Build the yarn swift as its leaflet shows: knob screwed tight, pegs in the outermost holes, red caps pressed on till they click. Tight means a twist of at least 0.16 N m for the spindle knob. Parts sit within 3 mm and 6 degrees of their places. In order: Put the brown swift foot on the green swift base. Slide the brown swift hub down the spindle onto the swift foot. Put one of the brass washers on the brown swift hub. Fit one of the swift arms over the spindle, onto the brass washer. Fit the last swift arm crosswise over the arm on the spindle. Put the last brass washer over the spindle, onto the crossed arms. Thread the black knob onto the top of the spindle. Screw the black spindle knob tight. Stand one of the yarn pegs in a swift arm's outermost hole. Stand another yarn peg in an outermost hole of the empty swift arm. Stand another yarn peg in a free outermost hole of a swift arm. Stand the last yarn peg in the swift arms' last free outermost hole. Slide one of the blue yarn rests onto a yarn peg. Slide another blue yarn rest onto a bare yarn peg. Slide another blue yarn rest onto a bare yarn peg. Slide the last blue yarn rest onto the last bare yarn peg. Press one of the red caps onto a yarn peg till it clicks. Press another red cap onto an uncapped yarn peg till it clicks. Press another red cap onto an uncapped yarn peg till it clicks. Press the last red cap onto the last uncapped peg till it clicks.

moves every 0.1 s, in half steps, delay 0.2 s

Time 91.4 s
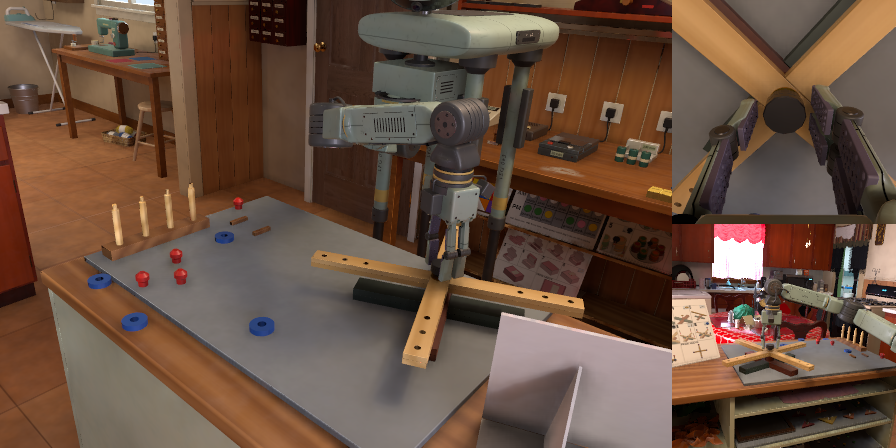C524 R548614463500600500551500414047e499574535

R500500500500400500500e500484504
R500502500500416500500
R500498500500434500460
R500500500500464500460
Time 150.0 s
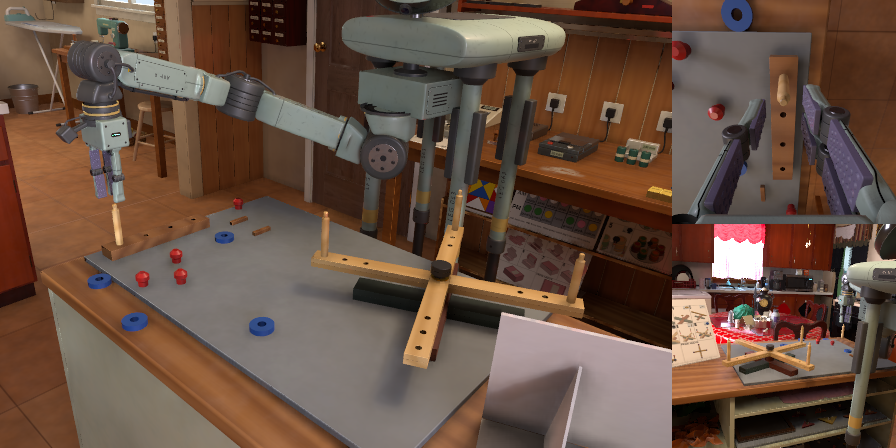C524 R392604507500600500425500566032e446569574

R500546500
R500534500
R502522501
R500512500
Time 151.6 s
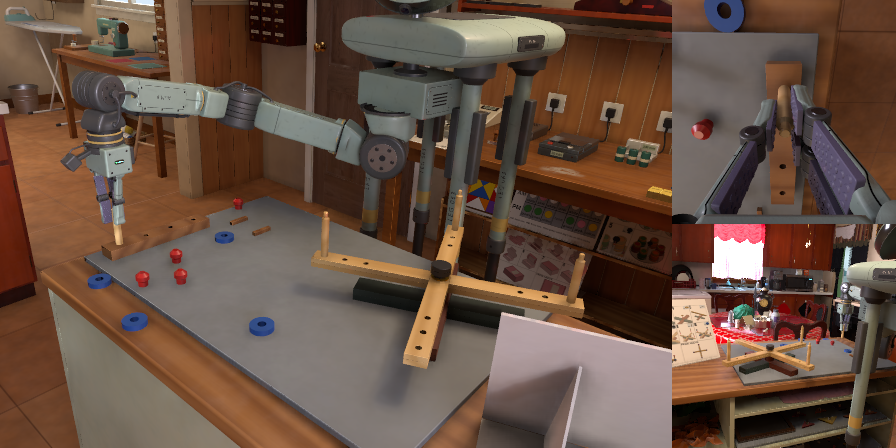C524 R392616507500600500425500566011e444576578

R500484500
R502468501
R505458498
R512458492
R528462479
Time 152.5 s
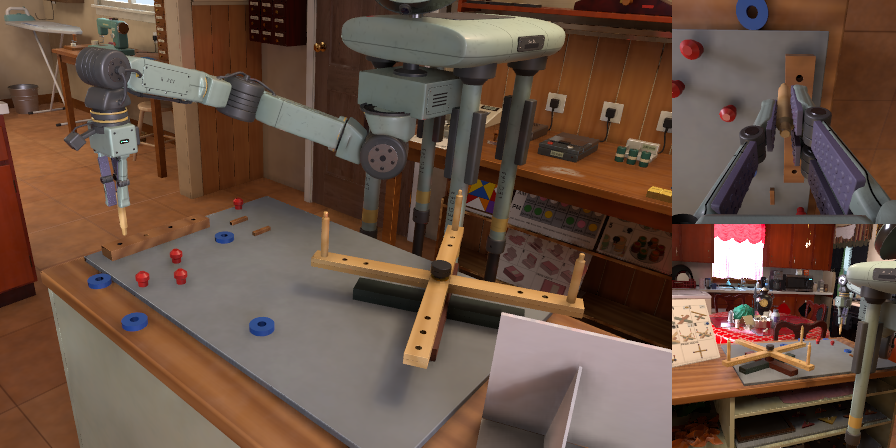C524 R398605503500600500425500566011e446570575

R587488440
R588492439
R587492440
R587492440
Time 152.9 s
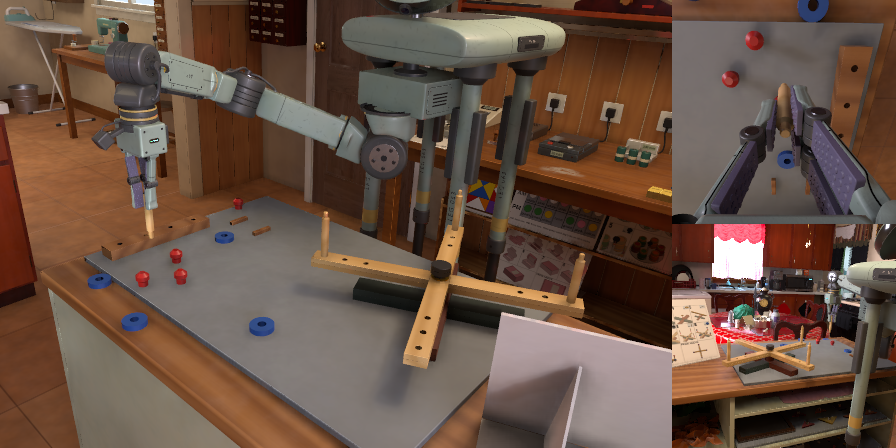C524 R416601490499600501425499566011e447566571

R590492439
R587492440e506494453
R588492439e508496447
R587492440
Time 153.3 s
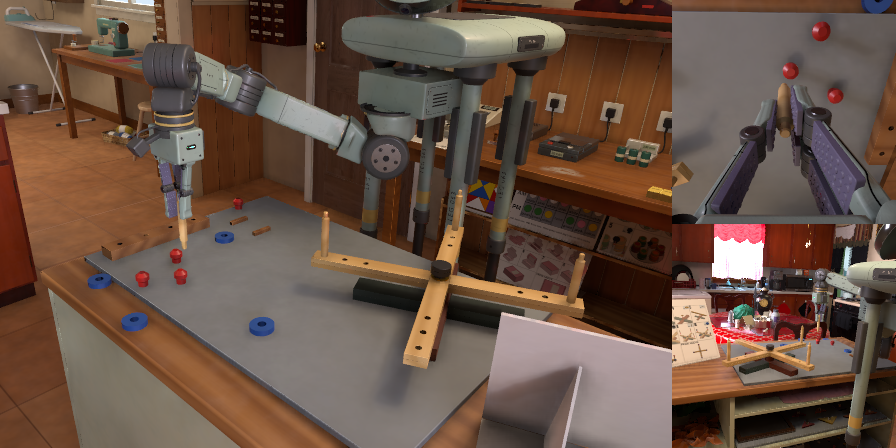C524 R436599477499600501425499566011e448564563

R584492441
R587492440
R587494440
R587492440
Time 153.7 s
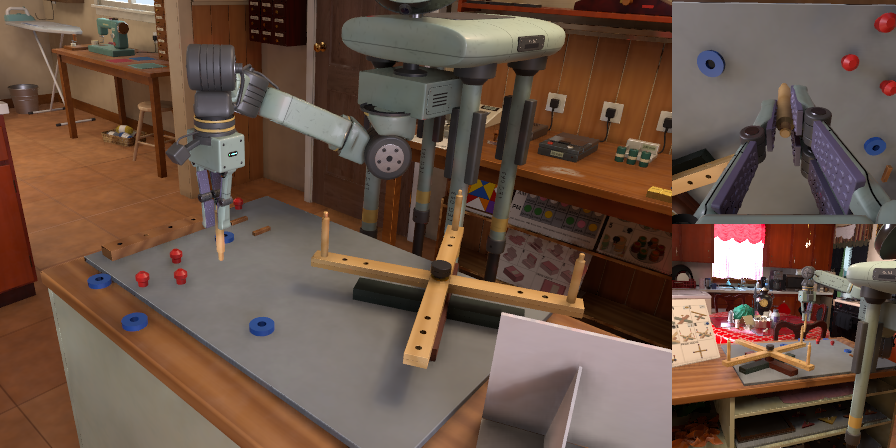C524 R455597464500600501425499566011e451561550

R588492439
R587492440
R587492440
R588492439
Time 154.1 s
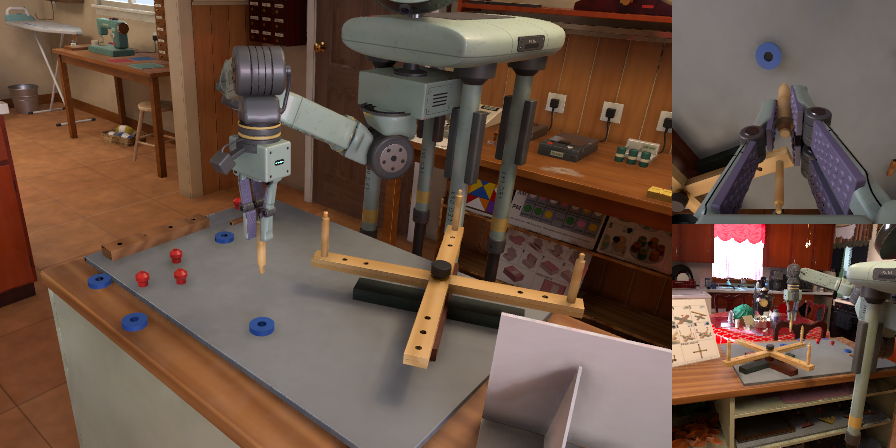C524 R474596450500600501425499566011e457559535

R587494440
R590492439
R587492440
R586492442
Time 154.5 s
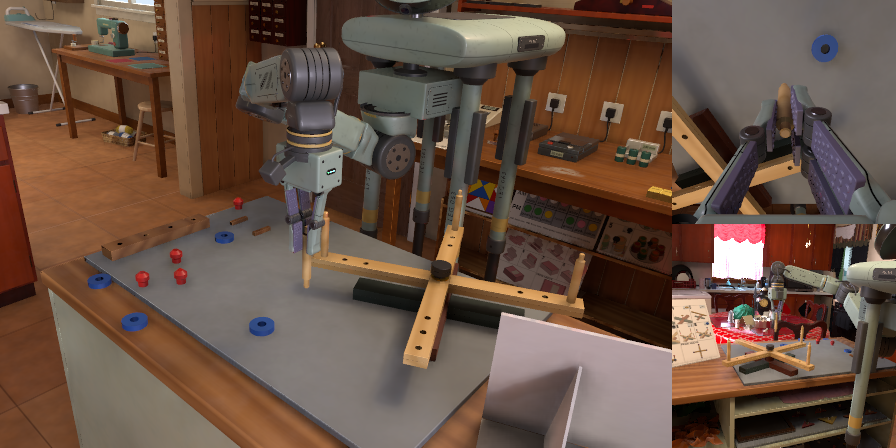C524 R493594437500600501425499566011e468557520

R584494441
R585496440
R584500441
R575508448
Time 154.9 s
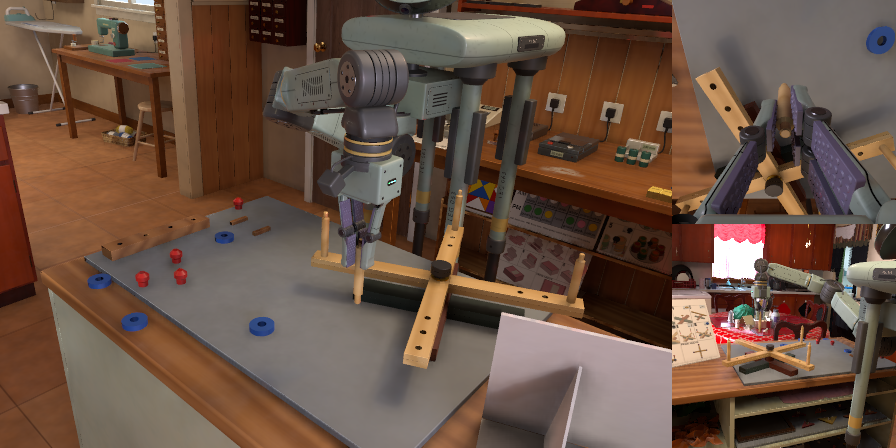C524 R513592424500600501425499566011e483557505

R560514460
R539518473
R517518485
R504512495
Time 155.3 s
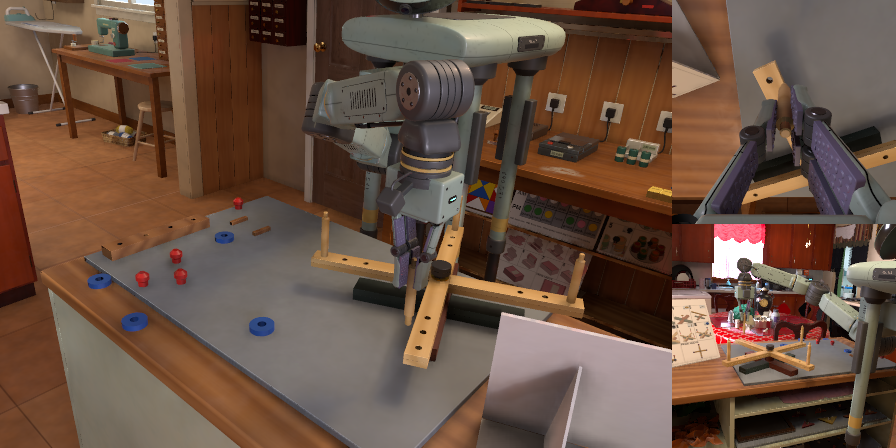C524 R529594413500600501425499566011e500559494

hold
hold
R503508499
R503520497
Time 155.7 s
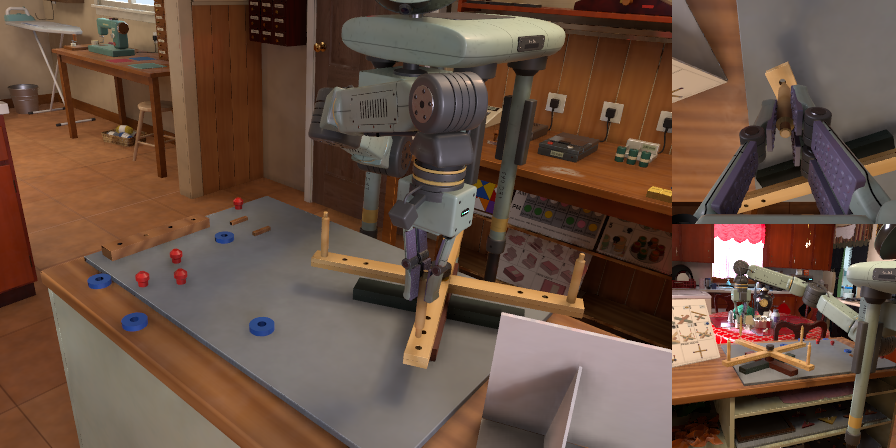C524 R531596411500600500425500566011e502560493

R501532498
R500536500
R500530500
R500520500
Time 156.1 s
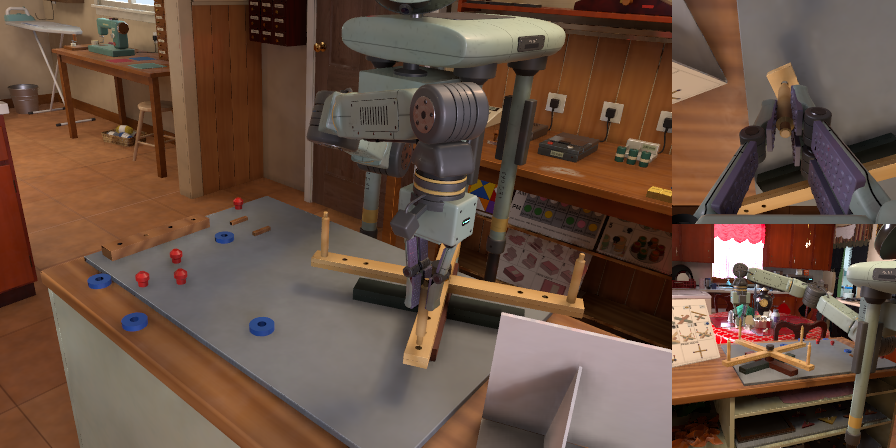C524 R532600411500600500425500566011e501562492

R500510500
hold
hold
hold
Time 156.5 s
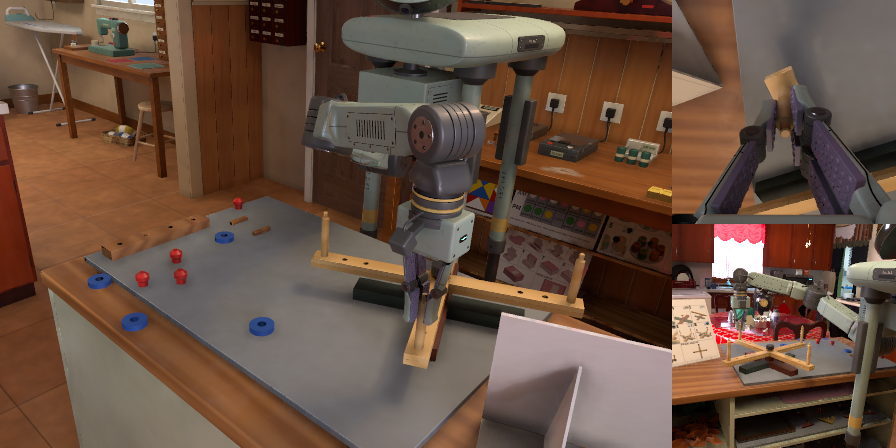C524 R532605411500600500425500566011e499564492

hold
R497500501
hold
R498498499500500500523
R500498500
hold
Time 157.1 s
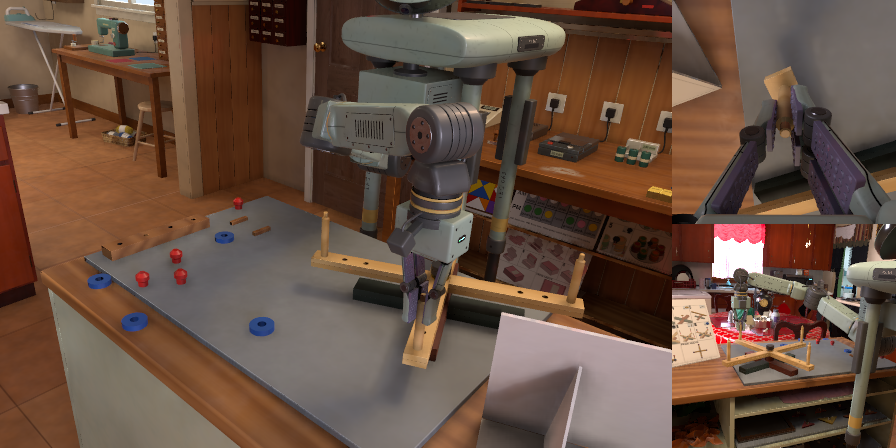C524 R531605411500600500425500566011e498564492

hold
hold
hold
hold
